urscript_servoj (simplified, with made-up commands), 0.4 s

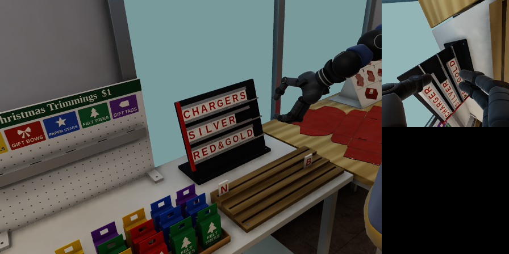R joints 63 85 -98 136 -7 -43 -51, 627 -382 201, 75 13 -64, -60 54 -59, 58, tips 0 -40 168, 15 39 169, -15 42 173. Torso joints 846. Camera 78 490 627, 69 -58 -43, -67 -74 -9
servoj([1.0996, 1.4804, -1.7162, 2.3714, -0.1211, -0.7539, -0.8945])
rq_move(158)
set_thumb([0.000, -0.040, 0.168])
set_index([0.015, 0.039, 0.169])
set_middle([-0.015, 0.042, 0.173])
set_torso([0.846])

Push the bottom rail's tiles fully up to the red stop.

servoj([1.1432, 1.5369, -1.6577, 2.4282, -0.2610, -0.7380, -0.7960])
rq_move(173)
set_thumb([0.000, -0.034, 0.166])
set_index([0.015, 0.034, 0.168])
set_middle([-0.015, 0.036, 0.171])
